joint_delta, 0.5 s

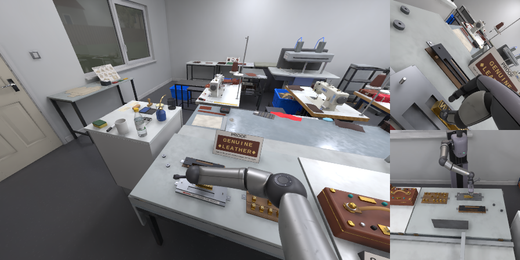R joints 90 21 67 86 -130 -68 99, 581 -18 55, 2 0 -100, 95 -30 2, 11, tips 13 21 105, 13 52 106, 6 37 53, -9 36 47. Torso joints 811. Base. Camera 140 -1 672, 82 0 -57, 0 -100 0

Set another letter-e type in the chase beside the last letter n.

R565745476669488537423509t499496500i500510499m499499509r500498509 T498 B500500500
